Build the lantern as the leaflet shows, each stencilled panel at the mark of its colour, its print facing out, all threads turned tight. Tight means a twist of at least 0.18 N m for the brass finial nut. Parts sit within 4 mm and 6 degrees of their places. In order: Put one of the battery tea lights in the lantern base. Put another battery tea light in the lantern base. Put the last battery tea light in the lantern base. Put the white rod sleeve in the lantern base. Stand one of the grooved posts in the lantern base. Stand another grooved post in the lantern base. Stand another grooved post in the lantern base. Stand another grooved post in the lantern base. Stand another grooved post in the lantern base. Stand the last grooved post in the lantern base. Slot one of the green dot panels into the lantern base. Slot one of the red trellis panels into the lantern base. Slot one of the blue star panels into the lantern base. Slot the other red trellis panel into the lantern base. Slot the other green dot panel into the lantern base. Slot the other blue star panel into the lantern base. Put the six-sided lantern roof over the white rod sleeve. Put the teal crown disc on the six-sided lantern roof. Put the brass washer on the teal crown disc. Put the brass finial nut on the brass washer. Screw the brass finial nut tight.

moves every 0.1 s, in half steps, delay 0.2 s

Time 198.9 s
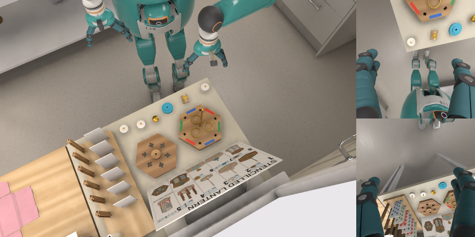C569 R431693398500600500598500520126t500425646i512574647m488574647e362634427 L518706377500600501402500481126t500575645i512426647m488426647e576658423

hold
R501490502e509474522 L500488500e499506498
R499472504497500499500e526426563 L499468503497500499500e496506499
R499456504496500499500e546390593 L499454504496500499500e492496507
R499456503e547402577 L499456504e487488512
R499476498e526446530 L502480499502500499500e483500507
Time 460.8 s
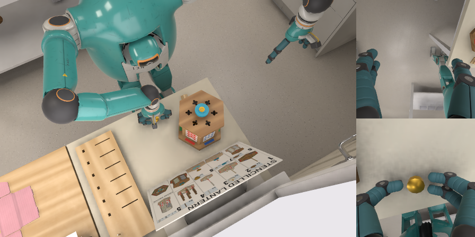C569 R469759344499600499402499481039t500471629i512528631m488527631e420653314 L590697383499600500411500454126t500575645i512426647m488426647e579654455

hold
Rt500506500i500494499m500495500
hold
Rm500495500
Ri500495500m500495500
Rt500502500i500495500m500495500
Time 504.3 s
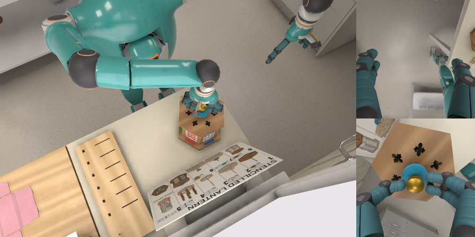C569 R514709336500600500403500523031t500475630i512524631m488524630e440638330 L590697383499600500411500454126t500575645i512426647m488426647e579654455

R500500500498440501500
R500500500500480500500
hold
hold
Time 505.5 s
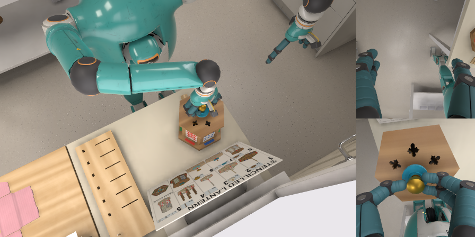C569 R514709335500600499410500457023t500476630i512517631m488517631e440641328 L589697383499600500411500454126t500575645i512426647m488426647e579654455

R500500500500506500500t500514493i500490495m500491495
R500502500500536500500t500511495
R500506500500570500500t500512495i500490496m500490496
R500508500500584500500t500513493i500489495m500489495
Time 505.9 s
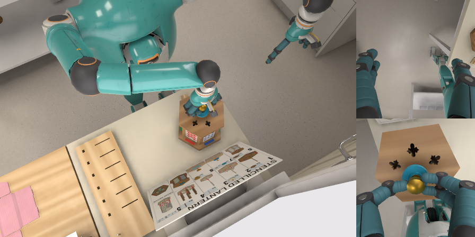C569 R514709336500600500407500462018t500480629i512516630m488516629e440641328 L590697383499600500411500454126t500575645i512426647m488426647e579654455

R500510500500586500500t500514493i500488495m500488495
R500510500500586500500t500516492i500486494m500487494
R500510500500588500500t500516492m500486494
R500510500502588499500
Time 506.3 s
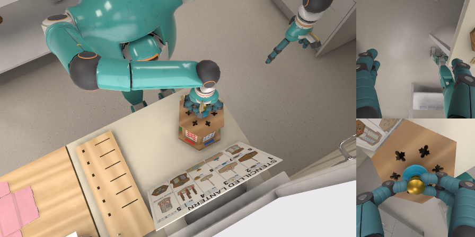C569 R514710336500600499405500531018t500481628i512515629m488516629e441638331 L589697383499600500411500454126t500575645i512426647m488426647e579654455

R500508500502586499500
R500508500500586500500
R500508500501576502500
R500510500501554502500
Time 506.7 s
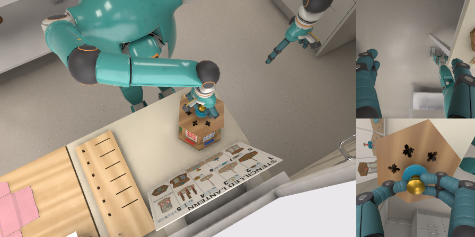C569 R514710336500600499444501583017t500481628i512515629m488516629e441634333 L589697383499600501411500454126t500575645i512426647m488426647e579654455

R498510501500538500500
R500500500500500500500
hold
hold
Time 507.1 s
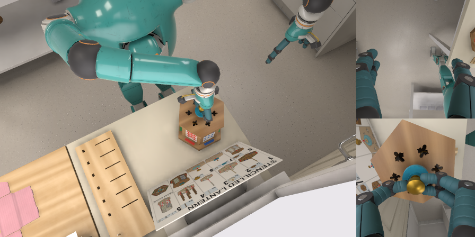C569 R514710336500600500465500594017t500481629i512515630m488515630e442633334 L590697383499600501411500454126t500575645i512426647m488426647e579654455

L500500500
hold
hold
R500504500500504500500
R500506500500512500500
